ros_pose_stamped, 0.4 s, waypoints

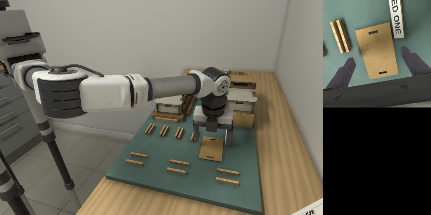R 819 -130 59, 7 16 -98, 93 -37 0, 90. Base. Camera 642 -668 481, 3 88 -47, 100 -6 -7
pose: {position: {x: 0.8189, y: -0.1303, z: 0.0587}, orientation: {x: -0.824, y: -0.560, z: -0.074, w: 0.048}}
gripper: {position: 0.0900}
base: {forward: 0.0000, left: 0.0000, turn_left: 0.000}

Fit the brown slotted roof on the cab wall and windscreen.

pose: {position: {x: 0.8190, y: -0.1309, z: 0.0322}, orientation: {x: -0.821, y: -0.563, z: -0.078, w: 0.049}}
base: {forward: 0.0001, left: 0.0001, turn_left: 0.000}
